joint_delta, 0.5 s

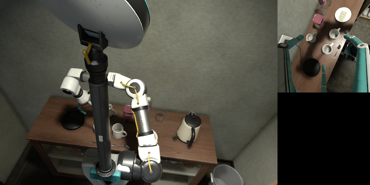R joints 131 -12 -99 76 -71 101 90, 436 170 301, 29 -33 -90, -94 7 -33, 161, tips 0 -87 199, 75 43 200, -75 43 200. Torso joints 301. Base. Camera -339 -132 1289, 70 3 -72, 11 -99 6

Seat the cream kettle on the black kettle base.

R495574499577498487522499i500500500m500500500 B500500500
